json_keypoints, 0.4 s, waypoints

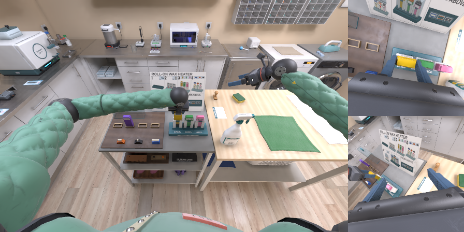R 783 -335 1262, 54 59 -60, 71 -71 -6, 110. L 704 -17 1086, 40 0 -92, 1 -100 0, 49. Base. Camera 144 -3 1673, 67 1 -74, 2 -100 0
{"right": {"points": [718.4, -405.4, 1334.4, 737.0, -288.7, 1266.2, 828.7, -380.5, 1258.0]}, "left": {"points": [656.4, -17.0, 1196.0, 704.3, -51.2, 1085.8, 703.7, 18.1, 1085.8]}, "base": [0.0, 0.0, 0.000]}

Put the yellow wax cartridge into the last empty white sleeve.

{"right": {"points": [718.5, -404.8, 1334.6, 737.2, -288.2, 1266.3, 828.9, -380.0, 1258.4]}, "left": {"points": [655.5, -17.2, 1151.6, 704.4, -45.7, 1041.9, 703.8, 12.6, 1042.0]}, "base": [-0.2, -0.4, 0.000]}
